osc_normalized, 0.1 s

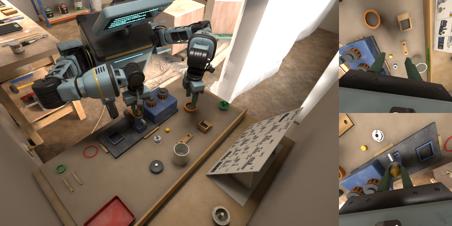R 457 -112 167, 1 0 -100, -7 -100 0, 27. L 578 98 235, 1 0 -100, 95 -31 1, 54. Base. Camera 1027 -373 835, -53 42 -74, 57 82 5

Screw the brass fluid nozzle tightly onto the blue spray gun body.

[0.000, 0.000, 0.000, 0.000, 0.000, -0.282, 0.75, 0.000, 0.000, 0.000, 0.000, 0.000, 0.000, 0.01, 0.000, 0.000, 0.000]
